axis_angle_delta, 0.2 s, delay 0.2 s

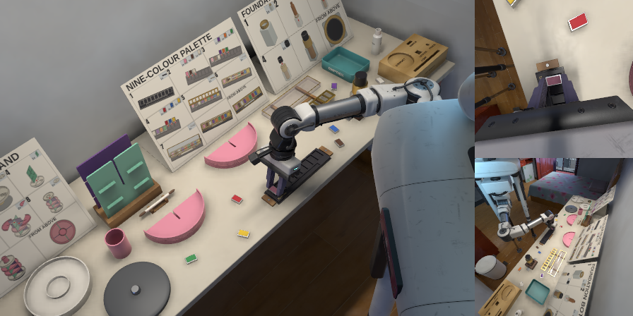R 464 399 807, -18 18 -97, 70 71 0, 29. Base. Camera -369 347 1909, 65 11 -75, 4 -99 -11

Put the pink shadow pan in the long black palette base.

position: 0.1 0.1 -0.3; gripper: 4.4
